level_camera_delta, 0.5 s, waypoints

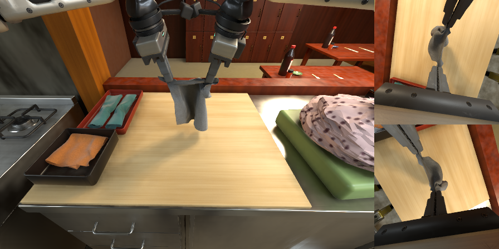R 63 177 415, -19 95 25, 20 -21 96, 2. L -52 177 420, 23 95 20, -3 22 -98, 2. Base. Head 0 40. Camera 415, 0 64 77, 100 0 0

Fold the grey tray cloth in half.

R504498504500501498501 L495498504501499502502 B500500500
